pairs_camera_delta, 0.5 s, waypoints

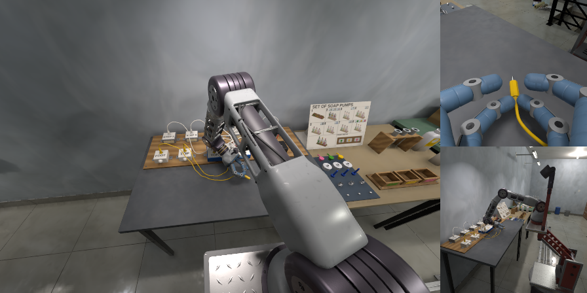R 130 138 759, 70 72 -1, -59 57 -57, 22, tips 18 -19 131, 18 19 130, -18 11 148, -18 -6 144. Base. Head -6 45. Camera 692, 0 -71 -70

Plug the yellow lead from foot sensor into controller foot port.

position x=-13 y=-13 z=-7 rotation rx=-0.1 ry=+0.1 rz=+0.0 thumb thumb_x=+0 thumb_y=+0 thumb_z=+0 index index_x=+0 index_y=+0 index_z=+0 middle middle_x=-2 middle_y=-7 middle_z=-4 ring ring_x=-1 ring_y=+7 ring_z=-3 | head pan=-0.1 tilt=+0.0
